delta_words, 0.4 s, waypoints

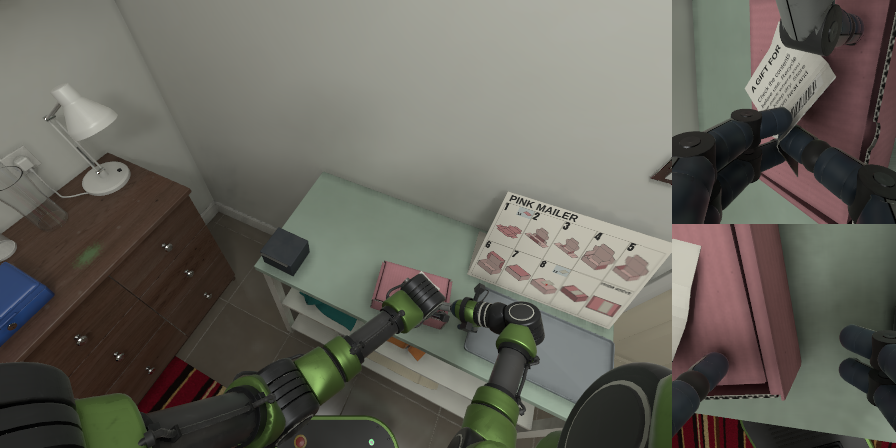R 316 921 322, -15 95 26, 89 24 -39, 70, tips 0 -44 146, 12 42 146, -12 42 147. L 216 864 366, 28 72 64, -28 70 -66, 0, tips 0 5 144, 12 -4 145, -12 -3 146. Base. Head 0 54. Camera 987, -1 82 57, 100 1 0

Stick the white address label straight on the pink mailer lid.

R right 8 up 38 away 26 tipnear 4 ccw 2 tipright 3 close 25t500513500i500487500m500487500 L up 17 tipaway 3 ccw 6 tipright 8t500494497i500505497m500506497 B500500500
